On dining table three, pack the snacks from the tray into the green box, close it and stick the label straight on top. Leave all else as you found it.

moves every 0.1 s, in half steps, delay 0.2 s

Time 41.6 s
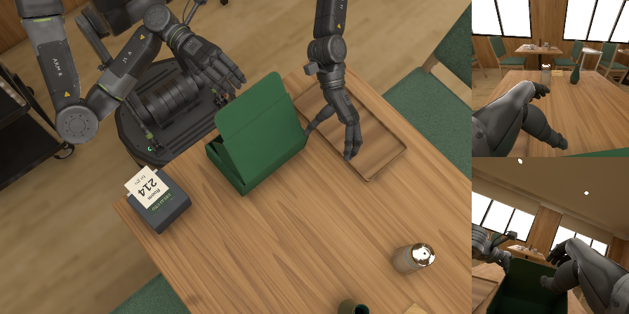C570 R502717378568558455532421447032t515523625i521570625m504571625r488571622l473572609e408732358 L552752345464575444427515567096t515512623i521394624m504394625r488393622l472399604e556699464

R513488504 L455544446508518497500
R500494503499498501500 L465558473
L473556489
L483544501
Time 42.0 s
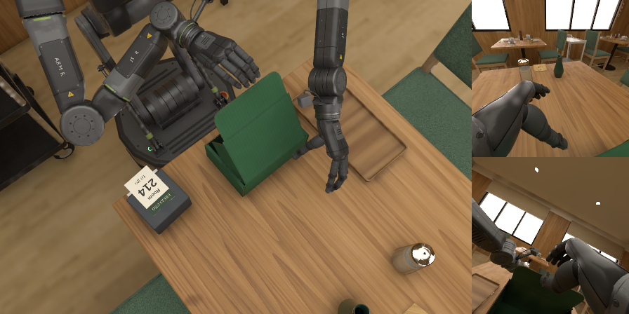C570 R506715378568559455538420453032t515523625i521570625m504571625r488571622l473572609e411729356 L544760333458578454437511577096t515512623i521394624m504394625r488393622l472399604e549693445

L492522503500500500500
L496504502
hold
hold
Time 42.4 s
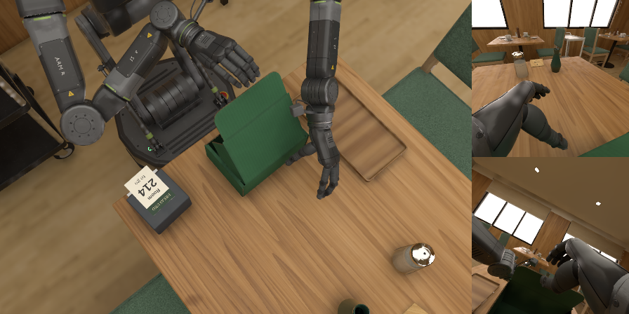C570 R506714378568559455538420453032t515523625i521570625m504571625r488571622l473572609e411729356 L542766333457578454437510577096t515512623i521394624m504394625r488393622l472399604e547699445

hold
hold
L497496503
R497498503
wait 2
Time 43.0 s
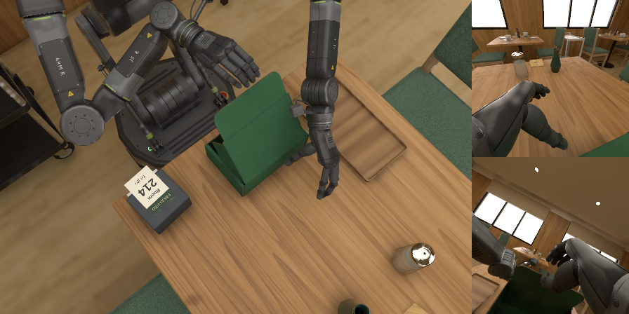C570 R506715378568559455538420453032t515523625i521570625m504571625r488571622l473572609e411729356 L542766333458578454437510577096t515512623i521394624m504394625r488393622l472399604e548699445

hold
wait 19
R504516493t500504500i500498500m500498500r500497500l500499500 L495496506
R512532484t500507500i500495500m500495500r500494500l500496500 L492496509
R516542479e484502497 L491498510
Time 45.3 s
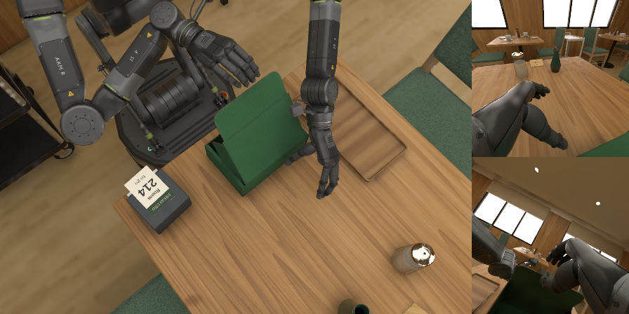C570 R506715378568559455538420453032t515523625i521570625m504571625r488571622l473572609e410729356 L542766333458578454437510577096t515512623i521394624m504394625r488393622l472398603e548699446

R515536481t500506500i500495500m500495500r500494500l500495500 L491498510l500498499
R508522488t500505500i500495500m500495500r500494500l500495500 L491498510
R503508497t500506500i500495500m500495500r500494500l500495500 L492498509
Rt499506500i500495500m500495500r500494500l500495500 L493498507
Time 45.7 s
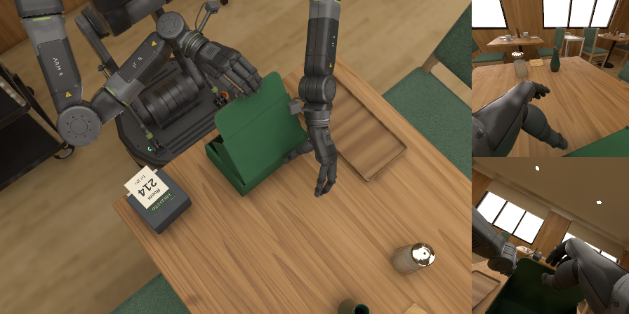C570 R509722374567559455538420453019t515530625i521564625m504565625r488564622l473568609e408729356 L540766335458578454437510577096t515512623i521394624m504394625r488393622l472397603e549701449

R499498501t499506500i500495500m500495500r500494500l500494500
Rt500506500i500495500m500495500r500494500l500495500
Rt500506500i500495500m500495500r500494500l500494500
Rt500505500i500494500m500494500l500494500
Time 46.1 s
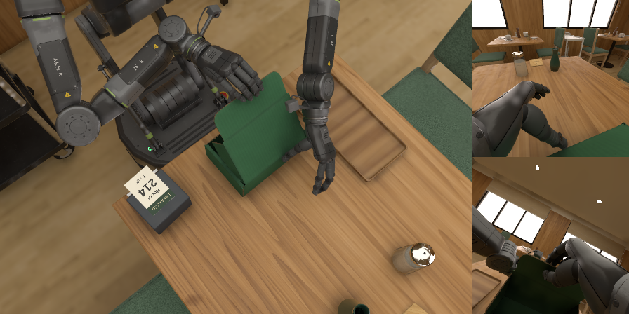C570 R509723374568559455538420453006t515537625i521558626m504559626r488556622l472561609e408730356 L539766336458578454437511577096t515512623i521394624m504394625r488393622l472396602e549702449

R496500502499500499500t500502499i500499500m500494500r500499499l500494500
R493508507491500492500t501507497i500497498m500499499r500497499l500495500
R488518513484500485500t501516494i499494497m500499498r500497499l501498499
R483528519475500480500t502523491i499491496m500498497r500497499l501498499
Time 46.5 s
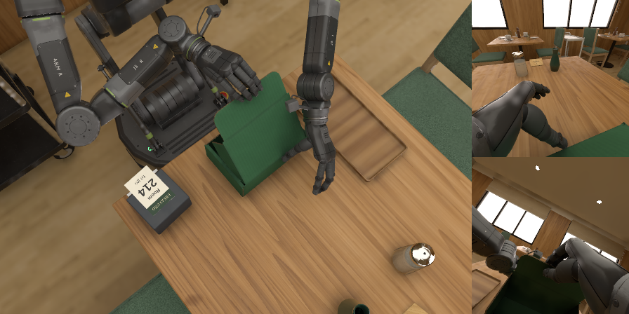C570 R509723374568558455538420454001t515538626i521555626m504553626r487553622l472555610e407730357 L539766336458578454437510577096t515511623i521394624m504394625r488393622l472396602e549702449

R481532521472500477500t502523490i499490496m500496497r501496498l501497499e478520515
R484536518472500475500t502522491m500496498l501497499e484518515 Lt500502499
R488538513472500475500t502521491e489516515
R489540509472500475500e495518517
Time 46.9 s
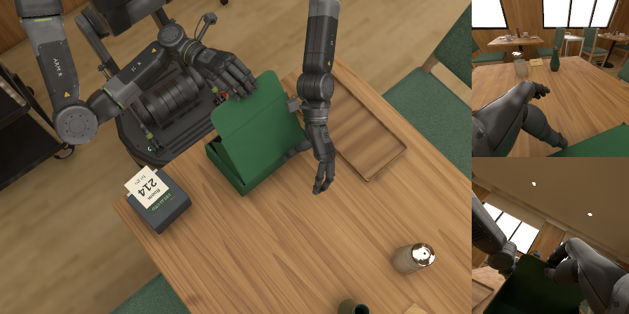C570 R506727377574541447527409468000t515541624i521555625m504554625r487553622l472555610e403734359 L539766336458578454437511577096t515511623i521394624m504394625r488393622l472396602e549702449

R492542506472502475500i499489496e502516515
R496544502473502476500
R500546497473500476500t501519492 L496500502
R502548491473500476500 Lt499507497
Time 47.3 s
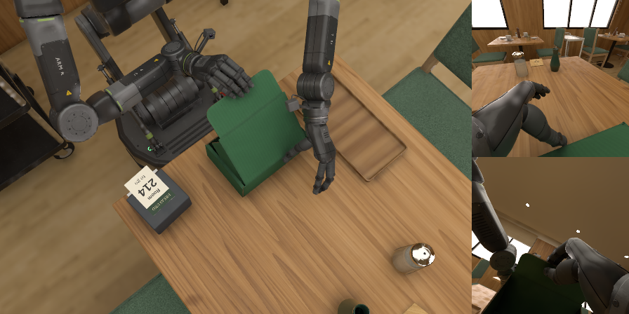C570 R505732380579519442513402485000t516542624i521556625m504555625r487553622l472556610e402736362 L540766336458578454437511577096t516507624i521394624m504394625r488393622l472396602e549702449

R505552488472500475500i500487495m500494498 L493502505t500508497
R510554482475502477500 Lt500509498
R514552478479502481500t500517493 Lt502510498
R517546475487500485500 L494502503t501508499
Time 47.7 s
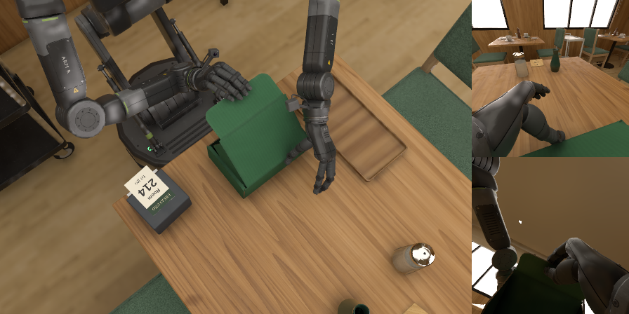C570 R504739381580495441497400505000t516543624i521556626m504555625r487554622l472556610e406739365 L540765336458578454436511576091t515500624i521394624m504394625r488393622l472396602e549702449

R516538477489500488500t500520492i499490496
R510524482 L492500503t500507499
R504512490499500499500t501522491i499494497m501494497
Lt500507499
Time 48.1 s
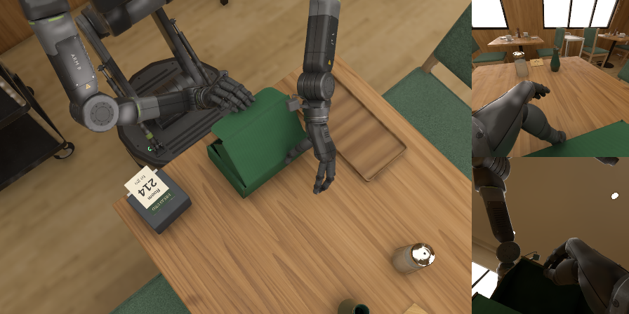C570 R507747377578477442485403518000t514540625i521553625m504556626r487555623l473553609e414742371 L540765337458578454437511577093t516501625i521394624m504394625r488393622l472396602e549702450

R501504493
hold
Lt500507498
hold
Lt501508498
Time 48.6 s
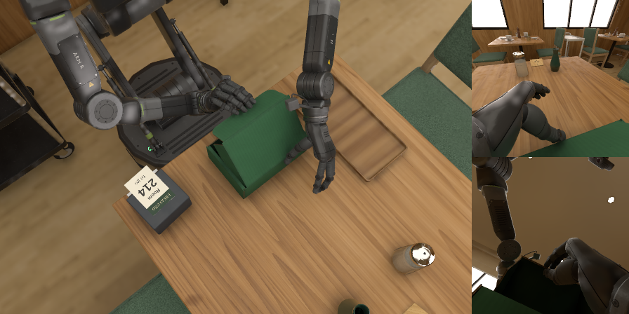C570 R507748376578476442485403520000t514540625i521554625m504557625r487556623l473553609e414742371 L539765337458578454437511577091t516500625i521394624m504394625r488393622l472396602e549702450

Rt502516494i500494498m500494498r501494498 Lt501508499
Rt500506498i500498499m500498499r500498499 L496502499
R503502494t500499500i500501500m500501500r500501500l500501500 L497502497
R503500494t500499500i500501500l500502500 L497500497e498492493
R501498496t500499500i500502500m500502500r500502500l500502500 L498500496
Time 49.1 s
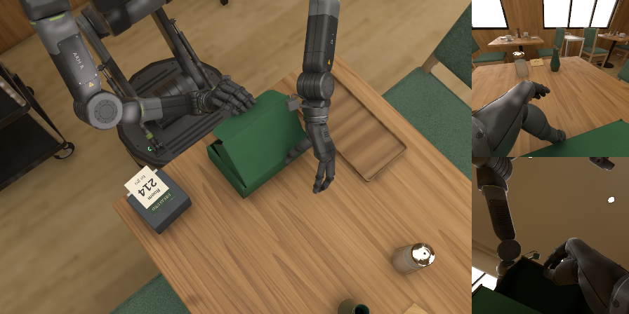C570 R507748376578476442485403519002t514539625i521554625m504557625r487557623l473553609e414742371 L540766337458578454437511577092t517501625i521394624m504394625r488393622l472396602e549702450

R500496497t500498500i500502500m500503500r500502500l500503500 L498498496
R497494500503500503500t500493500i500506500m500506500r500505499l500506500 L500498497
R492482506512500508500t501488500i500513500m500511500r500512500l499513500
R484468515521500516500t501485499i499518499m500518499r500517499l500513501 Lt500504499
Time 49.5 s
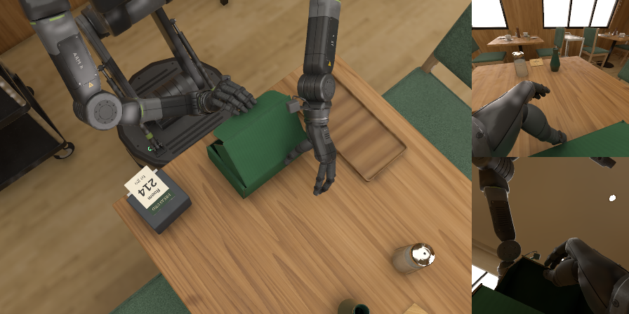C570 R508748376578478442486403518009t514536625i521559625m504561625r487560623l473557609e413741371 L540766336457578454437510577096t517504624i521394624m504394625r488393622l472396602e549700448

R476454524528500523500t501483499i499524498m500522498r501520498l499515501e453490468
R470446530532502527500t500487499i499516499m500515499r501513498l500512500e450490471
R465440533537504531500t500492500i500505501m500503501r500505500l500515499e452494481
R466436531538504532500i501497501m500496501r500499501l500508499e459498492 Lt499502499
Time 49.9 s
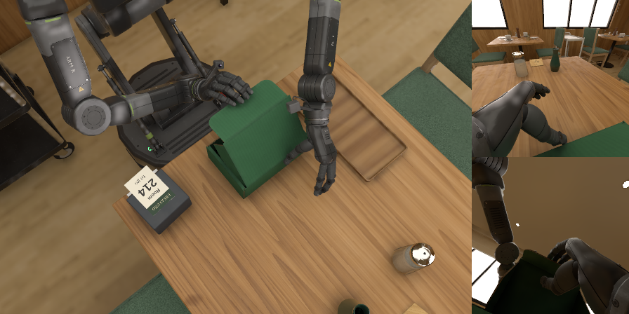C570 R504741379579499439500400501051t515517624i520583624m504583624r488581621l472575610e405740366 L540766335458578454437510577096t517506624i521394624m504394625r488393622l472396602e549700448

R474436523540504533500e476498494
R486434512540502533500r500498500l500499500e494496495
R497434500540500533500e512492492
R505438491540500533500i500499501e529488491
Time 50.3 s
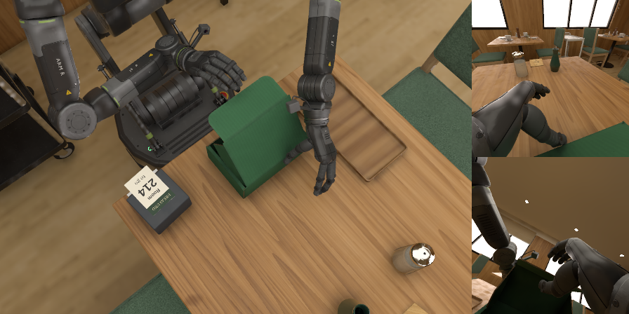C570 R499731384574533442522406474051t515514624i521580625m504580625r488580622l473583609e400739365 L540766336458578454437510577096t516506623i521394624m504394625r488393622l472396602e549700448

R517450478538500532500e540482488
R528460469535500529500e546476485
R535476459531500525500e540474482
R533486460525500520500e532476483
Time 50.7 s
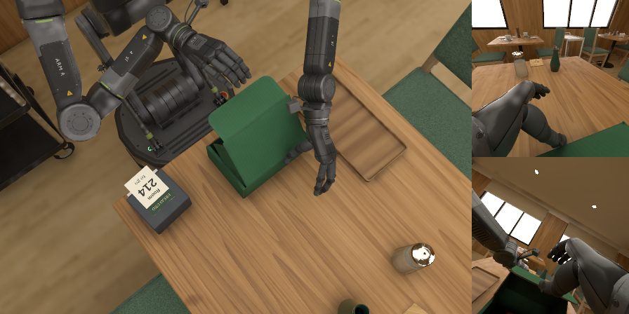C570 R502722380564562454541423451050t515514624i521579626m504579625r488580622l473582609e406736362 L540766335458578454437510577096t516507623i521394624m504394625r488393622l472396602e549700448

R521496473515500511500
Lt499501499
R500498500
Lt499501500
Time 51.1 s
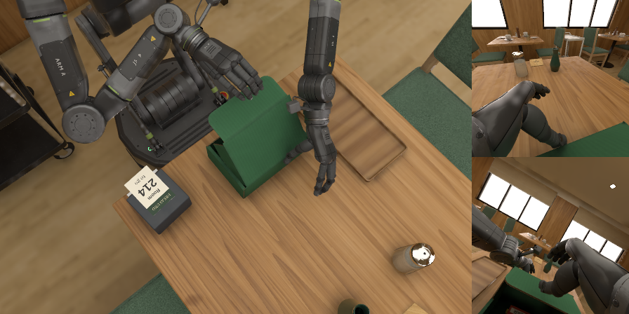C570 R507721375558573462547433443050t515514624i521579626m504579625r488580622l473582609e410733360 L540766335457578454437510577096t516507623i521394624m504394625r488393622l472396602e549700448

hold
hold
hold
hold
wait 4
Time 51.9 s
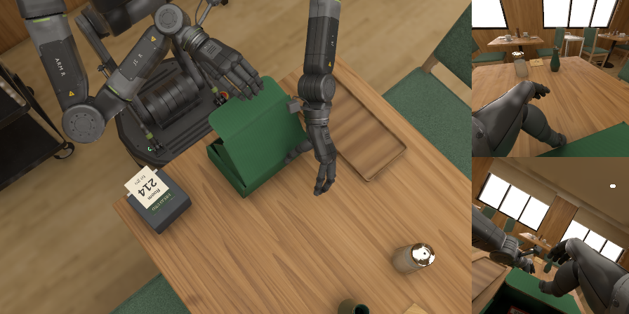C570 R507721375558572462547433443050t515514624i521579626m504579625r488580622l473582609e410733360 L540766335458578454437510577096t515507623i521394624m504394625r488393622l472396602e549700448

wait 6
Lt500501499
hold
hold
hold
hold
hold
R503514494501502501500 L499498499t501502500
R508532488504502504500
R509544487504502504500 L498498496500502500500
R508546491503502503500
R504548496e485510505 L500496494t500502500
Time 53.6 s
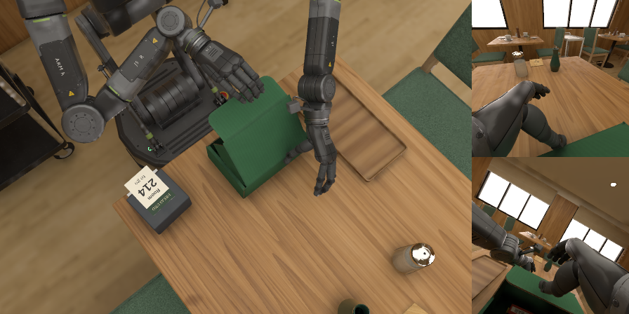C570 R508725373556574463548435441050t515514624i521579626m504579625r488580622l473582609e409734361 L540766335457578454437510577096t516508623i521394624m504394625r488393622l472396602e549700447

R501550499 Lt499503500
R503548494 Lt499504500
R504550493
R507548490 L497498503t499501500
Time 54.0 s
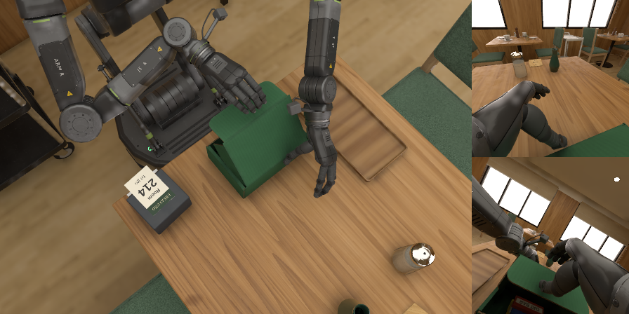C570 R509733372555575463548435440049t515515624i521579626m504579625r488580622l473582609e407735362 L540766334457578455437510577096t516510623i521394624m504394625r488393622l472396602e548699446

R508548488t500499500e489506503 Lt499501500
R507548490e490504502
R507548493 L497500503t500503499
R503544497
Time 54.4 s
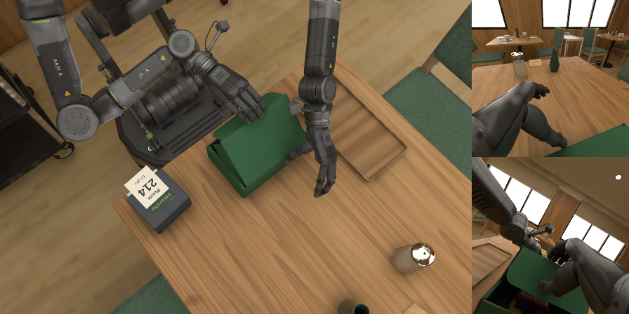C570 R510744370555575463548436440050t515514624i521579626m504579625r488580622l473582609e404738363 L540766334457578455437510577096t515510624i521394624m504394625r488393622l472396602e548699446

R500538500 L496498504
R496534504 L496498504500502500500t499504498
R493530507500500500500 Lt499505498
R489520512506500505500t499501500 Lt499506498
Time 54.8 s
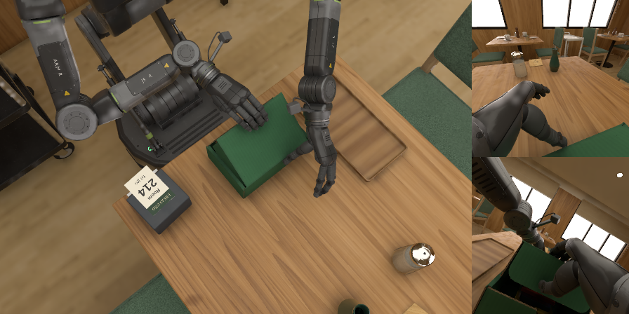C570 R511752370555575463548436440051t515513624i521579626m504580625r488580622l473582609e402740365 L540766335457578455437510577096t515509624i521394624m504394625r488393622l472396602e548699447

R487514515513500512500 Lt501507498
R487506515522500517500t499503500i500500499e504492493 Lt500506498
R488504513528500523500t500505500i500497499m500499500l500495500e511488488
R491508510531500525500t501508500i500495500m500498500e516488488 Lt500502499
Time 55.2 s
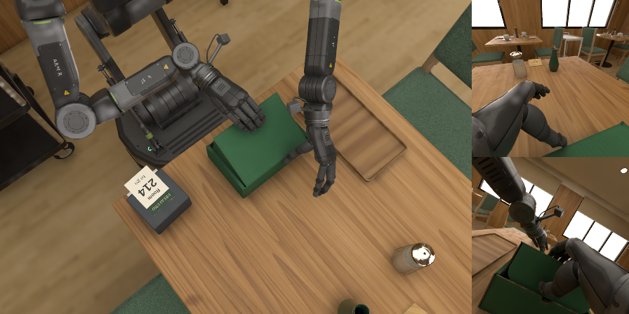C570 R509756372553578466550440438054t515511624i521580626m504581625r488581622l473582609e401741366 L540766335457578455438510578096t516510623i521394624m504394625r488393622l472396602e548699447

R491518510532500527500t501500500i500499500m500498500l500501500 Lt501500500
R492520509527500521500t500498500i500501500 Lt501498500
R493522507519500515500m500497500 Lt500498501
R495528506512500508500m500496500 Lt499499501
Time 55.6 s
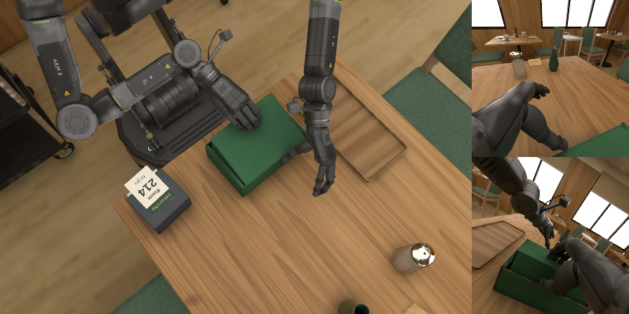C570 R507759375538591485558464427047t515517624i521577625m504582625r488580622l473580609e404739365 L540766335457578455438510578096t516513622i521394624m504394625r488393622l472396602e548699447

R495530506507500507500m500495500
R496520504
R499508501501500501500
Rm500497499
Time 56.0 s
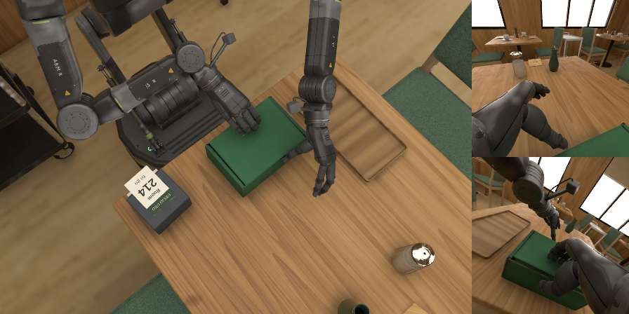C570 R505765376532594492560473425050t515514624i521579625m504580626r488580622l473582609e404740366 L540766335457578455438510578096t515512623i521394624m504394625r488393622l472396602e549699447

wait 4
Rm499498500
Rm499499500
hold
hold
Rm500500501
hold
hold
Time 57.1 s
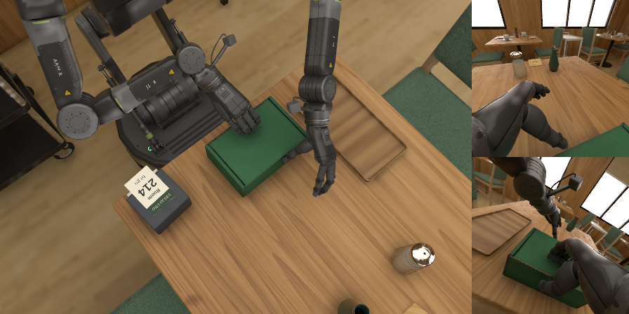C570 R505765376532594492560474425050t515514624i521579625m504579626r488580622l473582609e404740366 L540766335457578455438510578096t515512623i521394624m504394625r488393622l472396602e548699447

hold
Rm500501500
hold
hold
hold
Rm500502501
hold
Rm501502501
hold
hold
Rm500502500
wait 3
Rm499501500
hold
Rm499500500
hold
R494492503t500505500i500496500m500496500r500496500l500496500 L499492499t500491501i500509501m500505500r500504500l500503502
R483474509i500495500m500495500r500495500 L504476493t500490501r500505500
R464464507494500495500t500505500m500495500r500495500l500496500e474494487 L505458491500500497500i500508501m500505500r500505500l500503502
R433476491482498484500t500504500i500495500m500495500r500495500l500496500e427492482 L501448499503502494500t499493500i500506500m500505500r500505500l500504502
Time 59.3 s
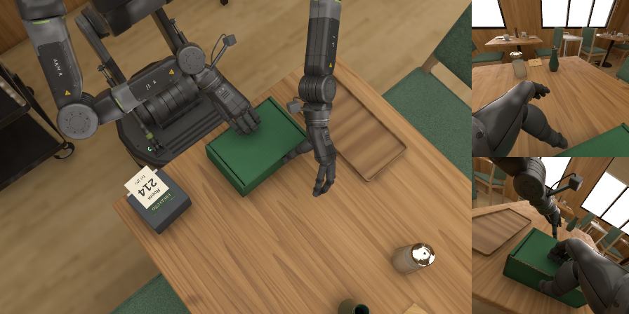C570 R505765376532594493560474425049t515515625i521578625m504580625r488579622l473581609e403740366 L540766335457578455438510578096t516510623i521396625m504395625r488394622l472396603e549698447

R407496472472498477500t500501500i499500500m500499500l500496500e379488485 L489454515504504490500t499493500i500506500m500505500r500505500
R391510463468498473500t500507499i500497500m500498500e352482493 L476462527506506487500t500493500i500505500m500505500r500505500l500504502
R389512462466498469500t500502500i500499500m500498500e349470501 L468472536506506484500t500493500i500506500m500505500r500505500l500505502
R389514462466496469500t500506499i500496500e354460506 L468476541506506484500t500492500i500506500m500505500r500505500l500505502
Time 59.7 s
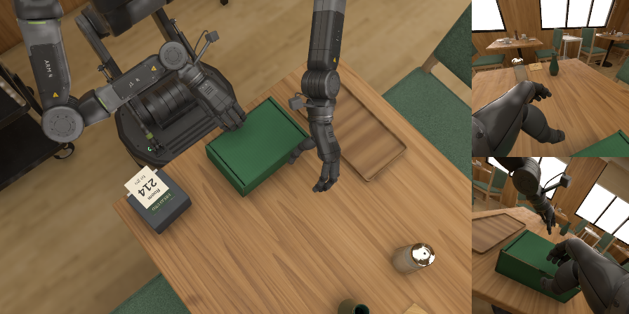C570 R492761373542589481557458429038t515520625i521573625m504574625r488572622l473575609e384737363 L540757335460581457440512579077t515497624i521408625m504402625r488402622l472403606e551691448

R390514460466496469500t500499500i500499500e369452511 L470474543506506484500t500493500i500505500m500505500r500505500
R390516460466498472500m500499500e386448513 L468474541506506484500t500495500i500506500m500505500r500505500l500504501
R389516459465498471500i500501500e404446513 L467474540506506484500t500496500i500505500m500505500r500505500l500508501
R392516459466496472500e425448511 L468476541506506484500t500497500i500505500m500505500r500505500
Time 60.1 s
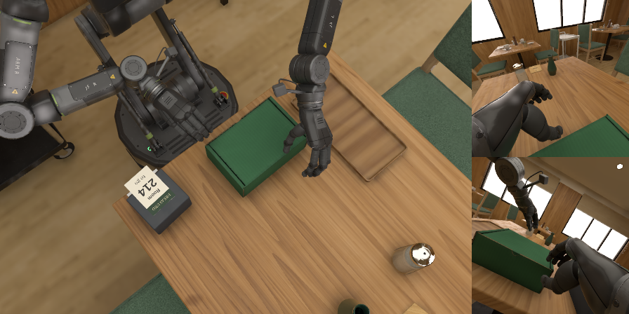C570 R472763365558573464547433443032t515524624i521570625m504572625r488572622l473574609e358729365 L534752343467586462444514581063t515489624i521414625m504408625r488408622l473408608e555689454

R392518459466496472500e444456508 L471478538508508485500t500497500i500505500m500505500r500505500l500506500
R396518457467496470500e462468506 L473480535506506487500t500497500i500505500m500505500r500505500l500505500
R396516454466498469500 L477484528505506488500t500497500i500505500m500505500r500505500l500505500
R397516450465498471500 L487488518t500497500i500505500m500505500r500505500l500505500
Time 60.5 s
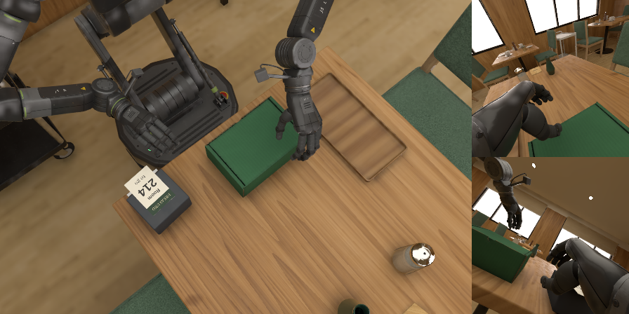C570 R451765356571550451534414461033t515523624i521571625m504571625r488572622l473574609e346720366 L529748351475591467449517584053t515485624i521421625m504414625r488414622l473417609e557685458

R404514451468498473500 Lt500497500i500505500m500505500r500505500l500505500
R426512457473498479500 Lt500497500i500505500m500505500r500505500l500505500
R450508469482500484500 L501500501t500497500i500505500m500505500r500505500l500505500
R475504483 Lt500497500i500505500m500505500r500505500l500505500
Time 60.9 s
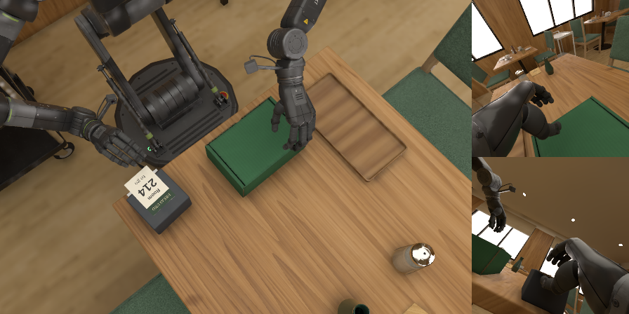C570 R432767347579524444517403482033t515523624i521571625m504571625r488572622l473574609e344719368 L526747354479593469451518586043t515482624i521427625m504421625r488420622l473423609e557684459

Lt500497500i500505500m500505500r500505500l500505500
R500498500 Lt500497500i500505500m500505500r500505500l500505500
Lt500497500i500505500m500505500r500505500l500505500
Lt500496500i500505500m500505500r500505500l500505500
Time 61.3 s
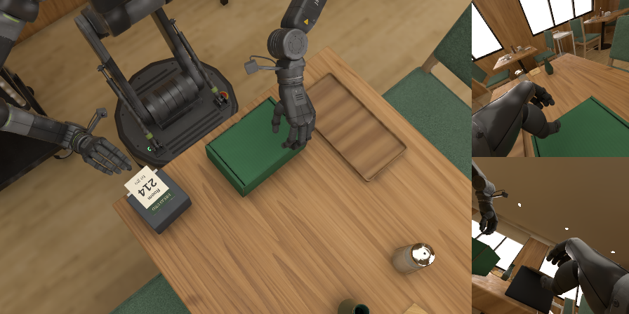C570 R427768344581517443512401488033t515523624i521571625m504571625r488572622l473574609e344720368 L526747354478593469451517586035t515479624i521432625m504426625r488426622l473429609e557684459

Lt500496500i500505500m500505500r500505500l500505500
R503498500 Lt500496500i500505500m500505500r500505500l500505500
R504496501 L503500503t500496500i500505500m500505500r500505500l500505500
Lt500496500i500505500m500505500r500505500l500505500
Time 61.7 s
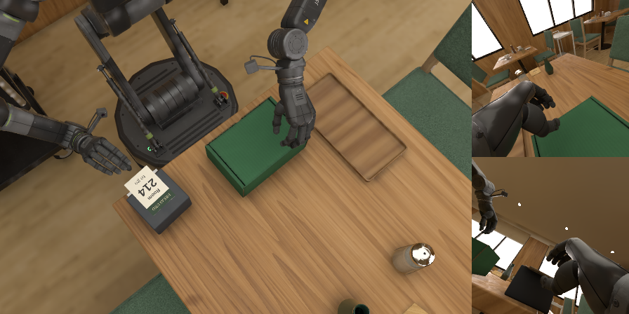C570 R427768343580517443512402488033t515523624i521571625m504571625r488572622l473574609e344720368 L526747354478593469451517586025t515475624i521438625m504432625r488432622l473435609e557684459

Lt500496500i500505500m500505500r500505500l500505500
Lt500496500i500505500m500505500r500505500l500505500
Lt500495500i500505500m500505500r500505500l500505500
Lt500495500m500505500r500505500l500504500
